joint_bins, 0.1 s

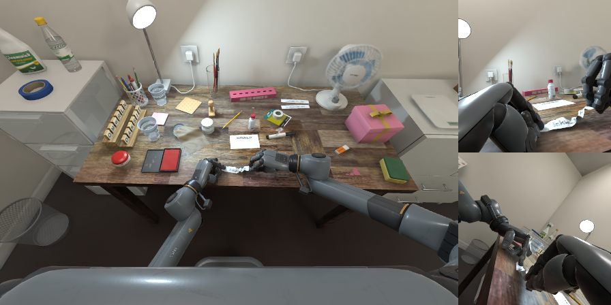R joints 17 57 -58 91 -18 37 56, 469 -91 33, 17 60 -78, 22 75 62, 0, tips 16 40 125, 24 49 124, 6 50 126, -13 42 61. L joints -19 7 -27 92 -45 10 75, 487 28 7, 45 -63 -63, -83 -4 -55, 0, tips 24 -44 81, 23 -47 124, 6 -44 75, -13 -40 67. Torso joints 639. Base. Head 0 55. Camera 121 -1 633, 58 0 -82, 0 -100 0

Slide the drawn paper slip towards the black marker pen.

127 129 128 128 128 129 128 0 128 128 128 128 128 128 128 128 128 128 128 128 128 128 128 128 128 128 128 0 128 128 128 128 128 128 128 128 128 128 128 128 128 128 128 128 128 128
